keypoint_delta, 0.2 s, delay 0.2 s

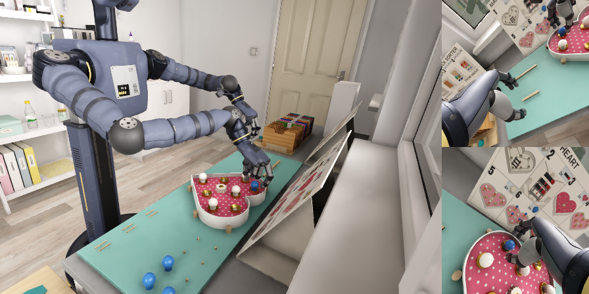R 136 405 700, -1 100 -1, 84 0 -55, 44, tips 15 17 125, 24 77 125, 6 76 125, -10 42 60, -21 39 54. L 123 347 994, 0 100 0, -84 0 54, 56, tips 15 -11 124, 24 -82 126, 6 -82 125, -10 -40 66, -22 -39 59. Base. Camera 489, 2 39 92, 100 -6 0

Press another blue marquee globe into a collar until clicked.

R458484445496499504504500499t500497500i500501500m501502500r500499506l500501504 L500500500503500498496500502t500500500i501500500m500501500r500500500l501500500 B500500500
